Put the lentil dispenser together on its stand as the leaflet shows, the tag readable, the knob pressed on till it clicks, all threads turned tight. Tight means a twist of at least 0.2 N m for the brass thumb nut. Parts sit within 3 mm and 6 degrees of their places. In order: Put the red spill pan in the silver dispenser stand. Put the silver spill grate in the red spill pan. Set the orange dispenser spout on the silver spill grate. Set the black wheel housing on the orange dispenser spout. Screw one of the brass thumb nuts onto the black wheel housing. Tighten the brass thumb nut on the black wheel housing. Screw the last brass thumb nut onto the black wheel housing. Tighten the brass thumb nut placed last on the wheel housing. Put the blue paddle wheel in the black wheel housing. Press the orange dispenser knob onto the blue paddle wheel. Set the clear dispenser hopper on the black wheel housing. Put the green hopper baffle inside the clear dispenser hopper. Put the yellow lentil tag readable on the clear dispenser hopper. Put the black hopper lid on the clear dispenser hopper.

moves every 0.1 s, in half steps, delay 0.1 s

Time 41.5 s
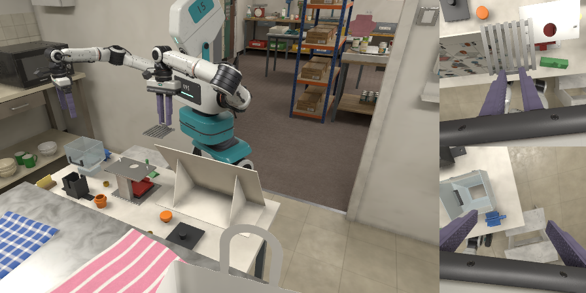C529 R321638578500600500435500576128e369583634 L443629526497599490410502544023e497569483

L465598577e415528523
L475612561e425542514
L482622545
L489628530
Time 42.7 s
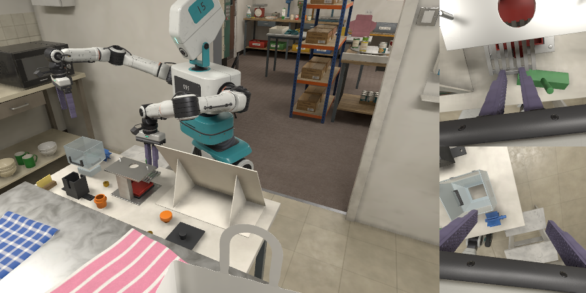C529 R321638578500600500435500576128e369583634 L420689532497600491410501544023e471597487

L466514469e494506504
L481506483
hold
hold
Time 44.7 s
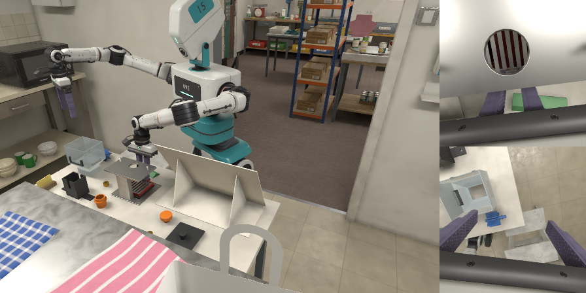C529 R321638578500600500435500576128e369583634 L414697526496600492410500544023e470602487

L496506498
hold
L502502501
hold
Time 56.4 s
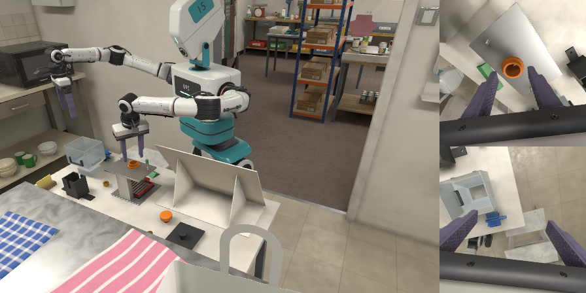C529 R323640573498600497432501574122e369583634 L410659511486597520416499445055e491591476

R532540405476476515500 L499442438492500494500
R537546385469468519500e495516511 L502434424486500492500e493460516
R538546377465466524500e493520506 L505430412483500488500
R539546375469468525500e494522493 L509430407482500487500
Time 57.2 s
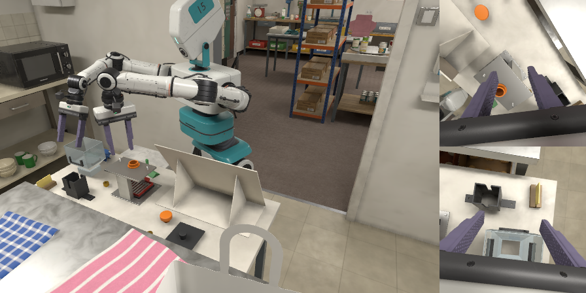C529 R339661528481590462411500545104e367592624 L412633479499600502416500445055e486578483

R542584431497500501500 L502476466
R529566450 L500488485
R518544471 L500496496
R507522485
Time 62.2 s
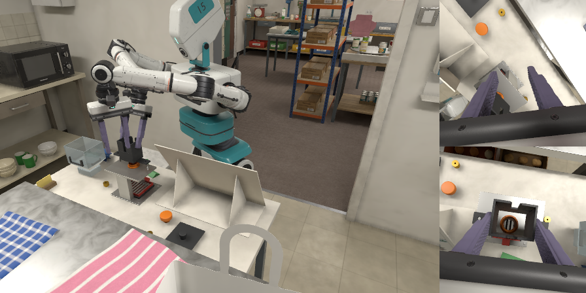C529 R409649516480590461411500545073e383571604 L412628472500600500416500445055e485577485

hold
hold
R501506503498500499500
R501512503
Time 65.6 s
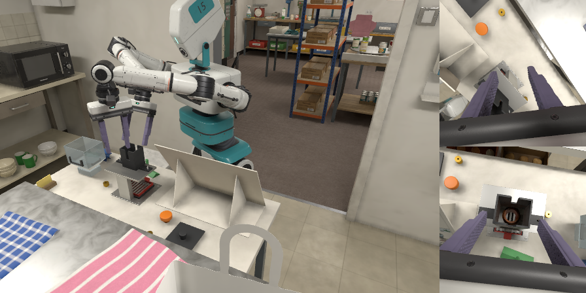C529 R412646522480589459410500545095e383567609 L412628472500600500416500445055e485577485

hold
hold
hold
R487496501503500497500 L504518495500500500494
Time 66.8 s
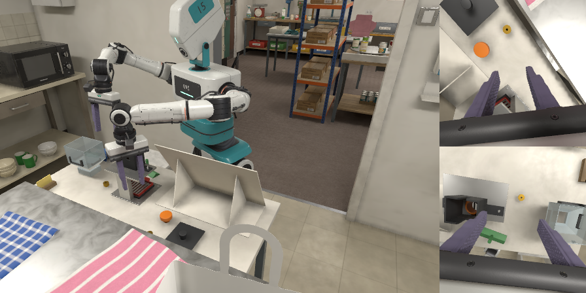C529 R377639528498600494410501545095e378577608 L427664458500600500416500445049e501593472

R413494513512500497500 L542602451
R435494508506500501500 L538594451
R456496504 L530582452e510536493
R478500501 L520562465e503524497
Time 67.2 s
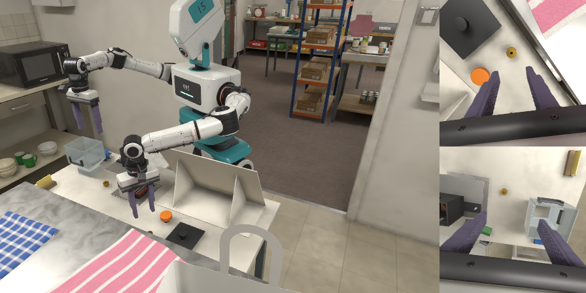C529 R363638531501600500410501544095e378580603 L435685447500600500416500445049e505603470

L512542479e503516499
L505520489
hold
hold
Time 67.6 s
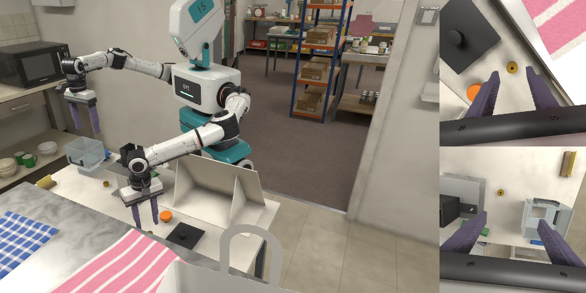C529 R362638531500600500410500544095e378580603 L437691444500600500416500445049e505605469

hold
hold
L502516501
L502534501
L500544500
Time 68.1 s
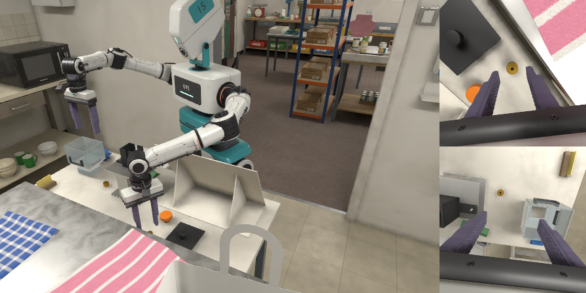C529 R362638531500600500410500545095e378580603 L437694444500600500416500445049e505607469

L500542500
L500536500
L500526500
L499514502
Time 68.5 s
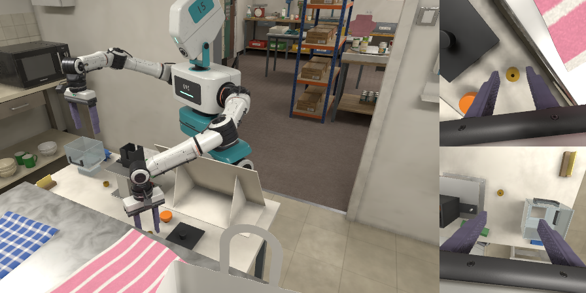C529 R362638531500600500410500545095e378580603 L437702444500600500416500445049e503610470

hold
L500500500
L501500498500500500460
L500500500502500501460
L500500500502500501460
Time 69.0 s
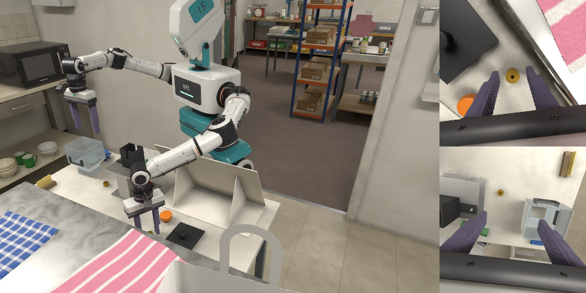C529 R362638531500600500410500545095e378580603 L437703444500600500416500445049e503611470

L500500500
L500500500500500500461
hold
L500498500
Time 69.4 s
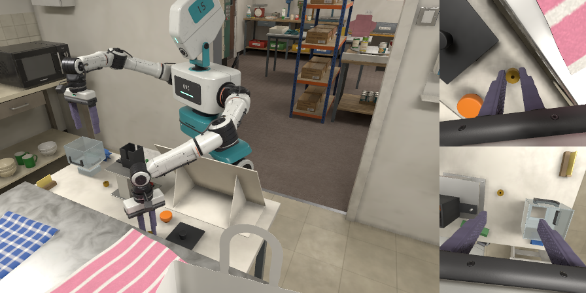C529 R362638531500600500410500545095e378580603 L437703444500600500416500445024e503611470

L500484500
L500470500
L500464500
L500468500
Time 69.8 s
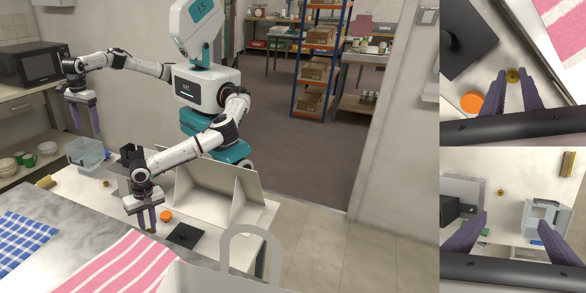C529 R362638531500600500410500545095e378580603 L437697444499600500416500445024e505608469

L500482500
hold
hold
hold
L499480502
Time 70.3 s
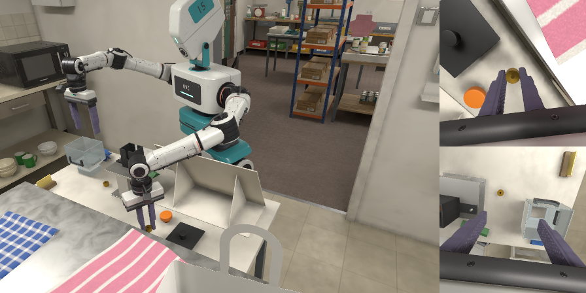C529 R362638531500600500410500545095e378580603 L437695444500600500416500445024e505607469

L494456504
L479432512
L463418523
L451408539
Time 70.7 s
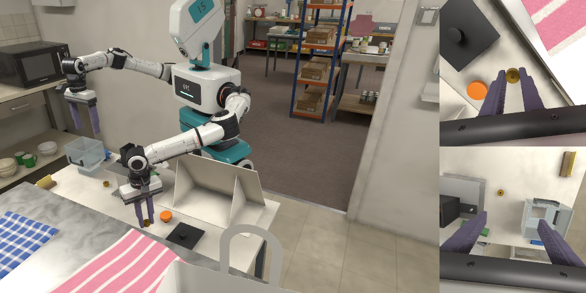C529 R362638530500600500410500545095e378580603 L434684446499600500416499445024e503602470

L447404555
L454400563e463446518
L464398565
L472408577
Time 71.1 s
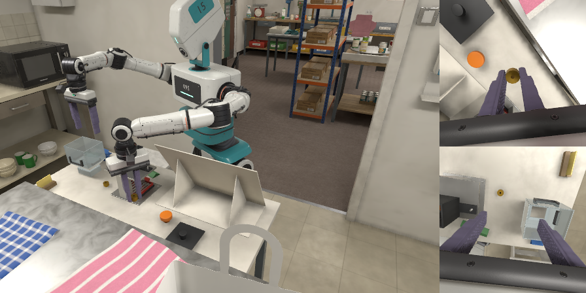C529 R362638531500600500410500545095e378580603 L423663458500600500416500445024e497591474

L477424589501500498500
L490452590
L502480587
L512514591
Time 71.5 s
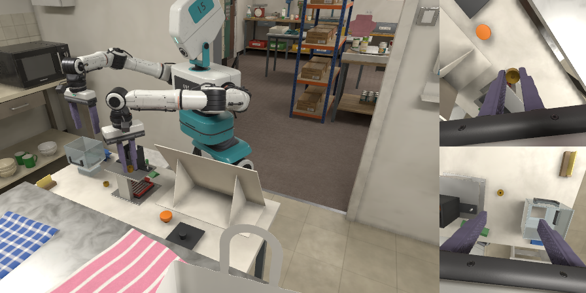C529 R362638531500600500410500545095e378580603 L420649477500600499416500445024e495584477

L515538599
L518544600
L519538594
L516526571
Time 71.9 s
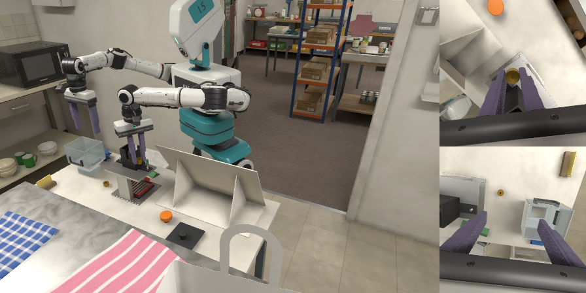C529 R362638531500600500410500545095e378580603 L424656498500600499416500445024e495584477

L510516546
L504508524
hold
hold
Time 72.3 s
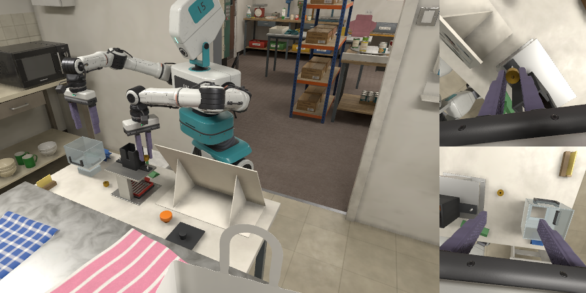C529 R362638531500600500410500545095e378580603 L425659507500600500416500445024e494584477

hold
L500518500
L500534500
L500530500
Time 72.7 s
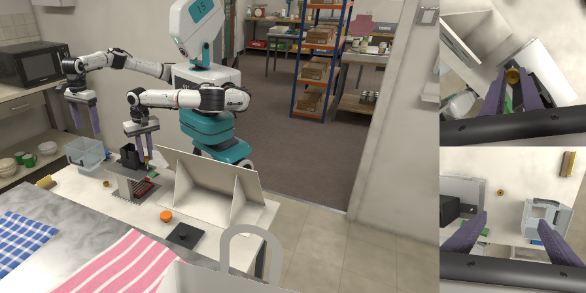C529 R362638531500600500410500545095e378580603 L426663507500600500416501445024e493586477

L498516499
L500512500
L500512500e500498500
L501514498
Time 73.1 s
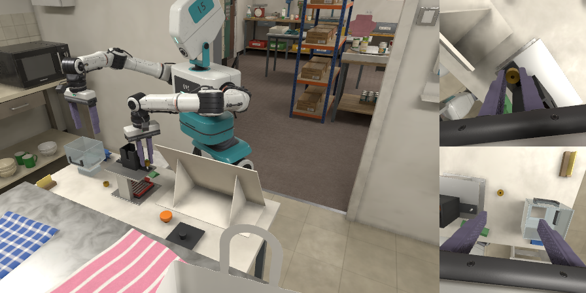C529 R362638531500600500410500545095e378580603 L425666507500600500416500445024e493587476

R500500500 L500516500
L500512500
hold
hold
L501502498500548500504
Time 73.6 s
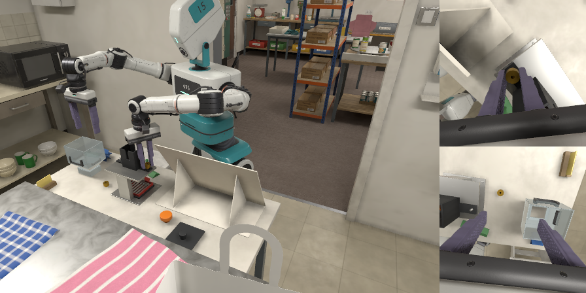C529 R362638531500600500410500545095e378580603 L425668507500600500416500445024e493587476

L501502498500596500500
L501502498500612500500
L500502500499612502500
L500502500499612502500e501508498
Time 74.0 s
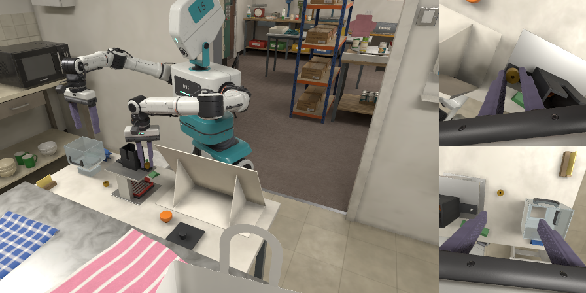C529 R362638531500600500410500545095e378580603 L425668507500600500400500509024e493591475

L500502500500614500500
L500502500500614500500
L500502500500612500500
L500502500500612500500
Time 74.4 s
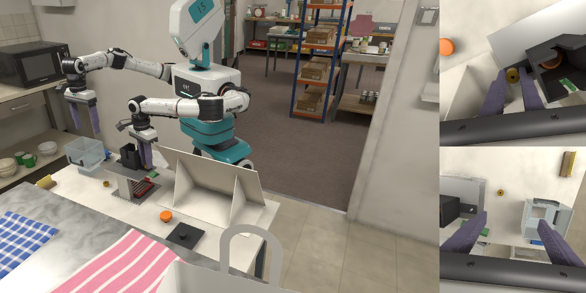C529 R362638530500600500410500545095e378580603 L426668507500600500442500581024e493593475

L500502500502612501500
L500502500500614500500e501506498
L500502500500614500500
L500502500500612500500
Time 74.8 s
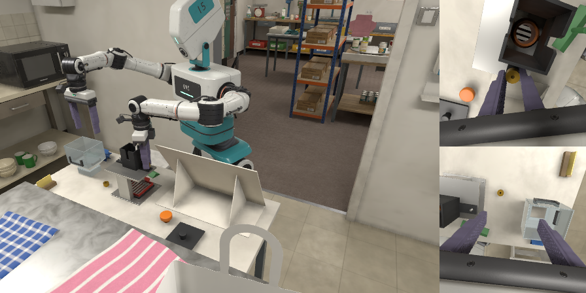C529 R362638530500600500410500545095e378580603 L426668507500600500524500597024e493595474

L500502500500612500500
L500502500500612500500
L500502500500612500500e501508498
L500502500500614500500
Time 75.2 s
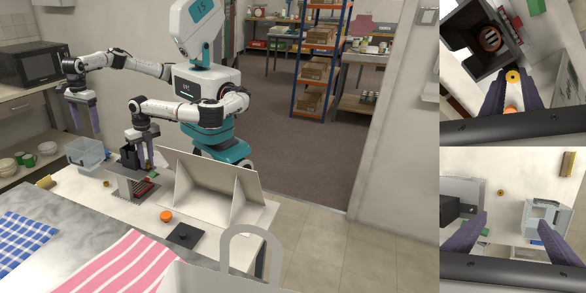C529 R362638530500600500410500545095e378580603 L425668507500600500589500546024e493598474

L500502500500614500500
L500502500501612498500
L500500500501612498500e497502501
L500500500500612500500
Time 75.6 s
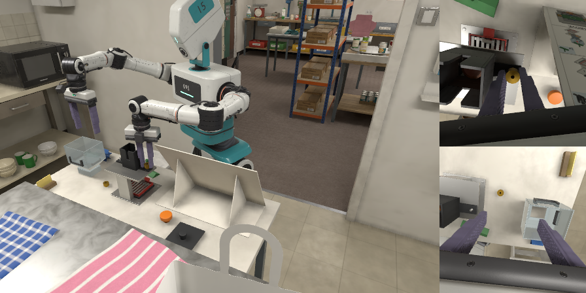C529 R362638531500600500410500545095e378580603 L425668507500600500593500463024e493599474

L500500500500612500500
L500500500500614500500
L500502500500606500510
L500500500500564500507
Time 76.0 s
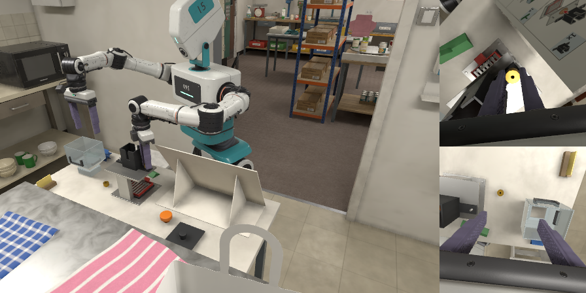C529 R362638531500600500410500545095e378580603 L425668507500600500525500403024e493601473

L500500500500522500500
hold
hold
hold
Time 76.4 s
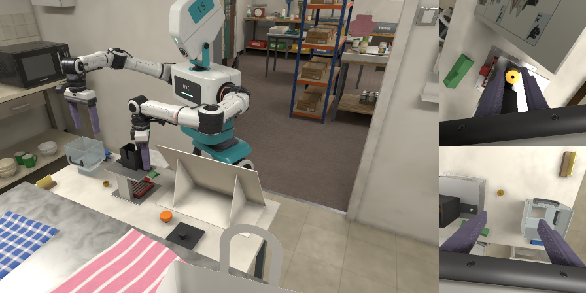C529 R362638530500600500410500545095e378580603 L425668507500600500515500401031e493601473

L500500500500492500500
L500500500500452500500e499488502
L500500500500410500500
L500500500500392500500
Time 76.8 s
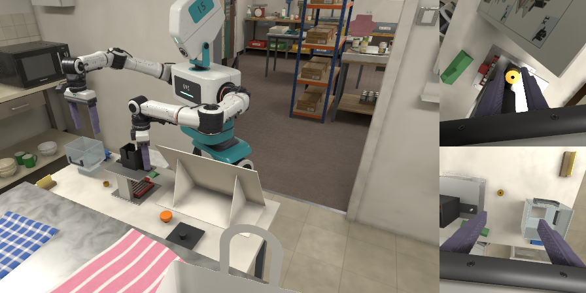C529 R362638530500600500410500545095e378580603 L425668507500600500548500413031e493600474

L500502500500390500500
L500500500500388500500
L500500500500388500500
L500500500500388500500e502488501
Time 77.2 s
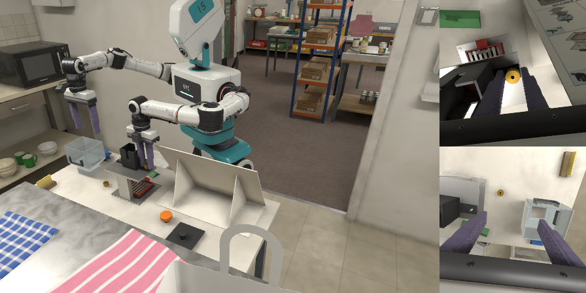C529 R362638530500600500410500545095e378580603 L425669507500600500598500478031e493599474

L500500500500388500500
L500500500500388500500
L500500500500388500500
L500500500500388500500e502490501
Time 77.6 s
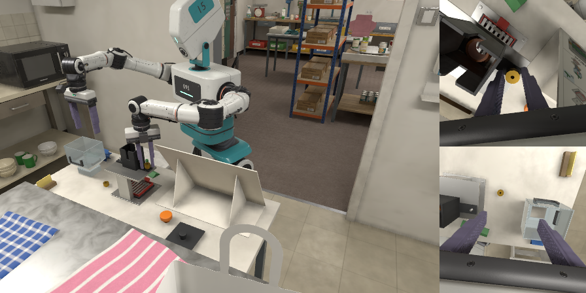C529 R362638530500600500410500545095e378580603 L426669507500600500586500551031e493597474

L500500500500388500500
L500500500500390500500
L500500500500390500500e501488503
L500500500500388500500
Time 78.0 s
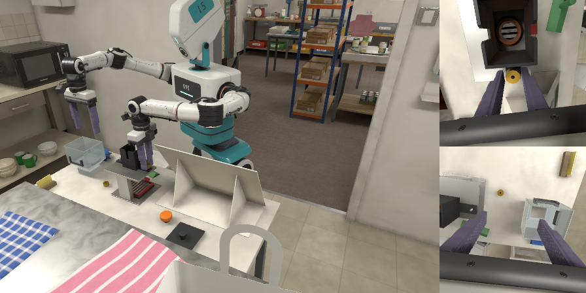C529 R362638530500600500410500545095e378580603 L426669507500600500519500598031e493595474

L500498500499388502500
L500500500500388500500
L500500500500388500500
L500500500500388500500e500480504
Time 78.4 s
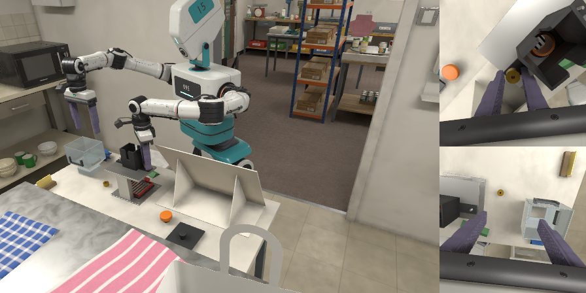C529 R362638531500600500410500545095e378580603 L426669507500600500439500579031e493593475

L500500500500388500500
L500500500500388500500
L500500500501388498500
L500500500501390498500
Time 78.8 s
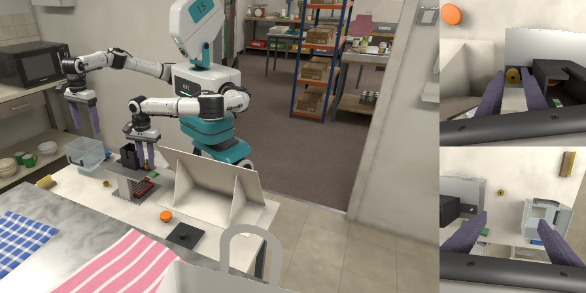C529 R362638530500600500410500545095e378580603 L426669507500600500400500506031e493590476

L500500500498396499486
L500500500498434499500
L500500500500478500500
hold
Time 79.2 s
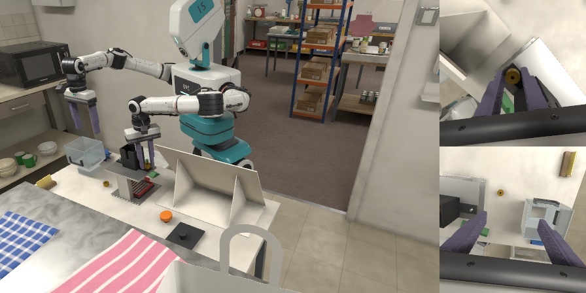C529 R362638531500600500410500545095e378580603 L426669507500600500415500448025e493588476

hold
hold
L500500500500508500500
L500500500500548500500
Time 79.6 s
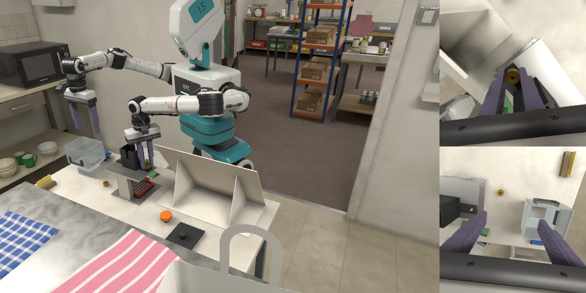C529 R362638531500600500410500545095e378580603 L425669507500600500413500450025e493588476

L500500500500590500500
L500500500500608500500e502508496
L500500500502610501500
L500500500502612501500
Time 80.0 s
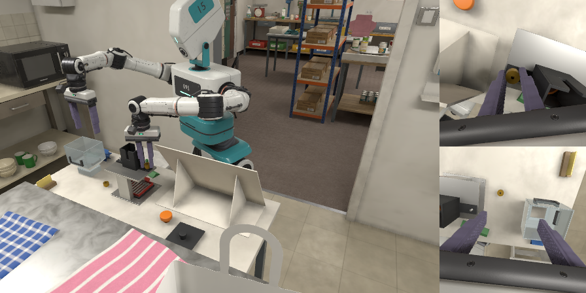C529 R362638530500600500410500545095e378580603 L425669507500600500403500522025e493591475

L500500500500612500500
L500500500500612500500
L500500500500612500500e501508498
L500500500500612500500
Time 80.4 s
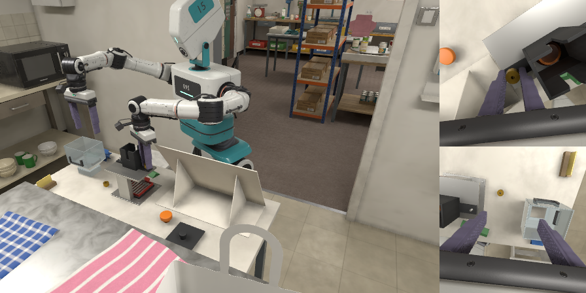C529 R362638531500600500410500545095e378580603 L425669507500600500453500588025e493593475

L500500500500612500500
L500500500502612501500
L500500500502612501500e501508498
L500498500500612500500
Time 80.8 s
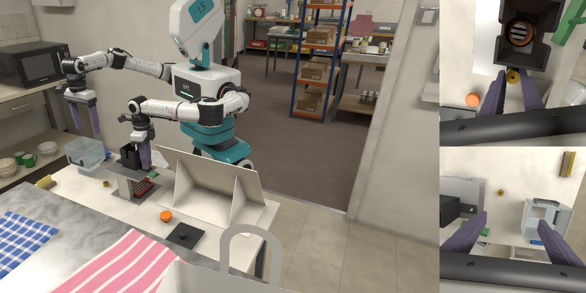C529 R362638531500600500410500545095e378580603 L425669507500600500545500589025e493596474

L500498500500612500500
L500498500500612500500
L501498498500612500500
L501498498500612500500e503500499
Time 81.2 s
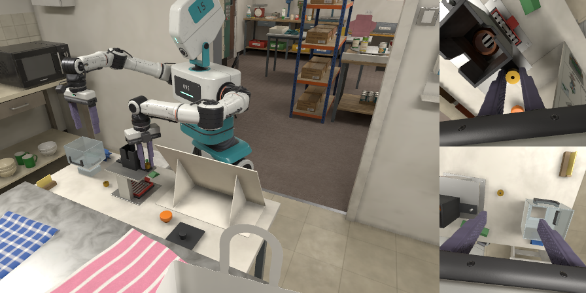C529 R362638530500600500410500545095e378580603 L425669507500600500594500535025e493598474

L501498498500610500500
L500498500500610500500
L500498500500612500500
L500498500500612500500
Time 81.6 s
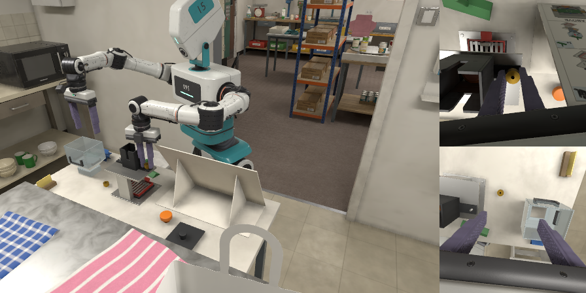C529 R362638530500600500410500545095e378580603 L426669507500600500583500444025e493600474

L500498500500612500500
L500498500500612500500e500500500
L500498500500604500510
L498498499500566500507
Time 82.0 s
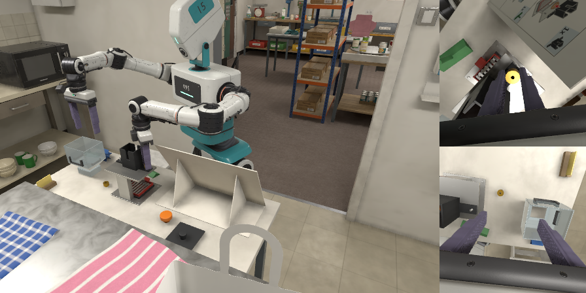C529 R362638530500600500410500545095e378580603 L426669507500600500525500403025e493601473

hold
hold
L502500501
hold
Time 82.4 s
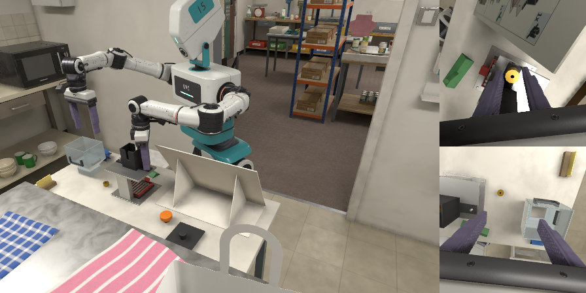C529 R362638530500600500410500545095e378580603 L425668507500600500515500401032e493601473

hold
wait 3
L500500500500454500500
L500500500500406500500
L500500500500390500500
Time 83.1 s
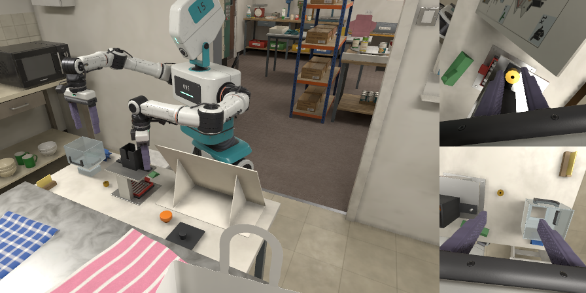C529 R362638530500600500410500545095e378580603 L425668507500600500539500408032e493601473

L500500500500388500500e499490502
L500500500500388500500
L500500500500388500500
L500500500500388500500
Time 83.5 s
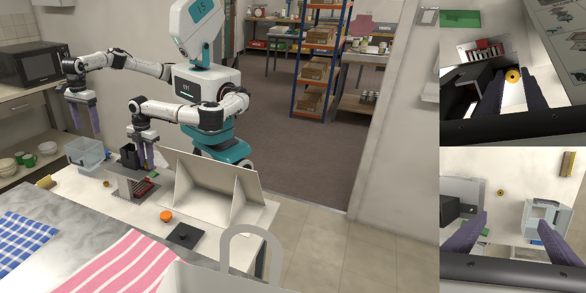C529 R362638531500600500410500545095e378580603 L425668507500600500595500468032e493599474

L500500500500388500500e499488502
L500500500500388500500
L500500500500388500500
L500500500500388500500
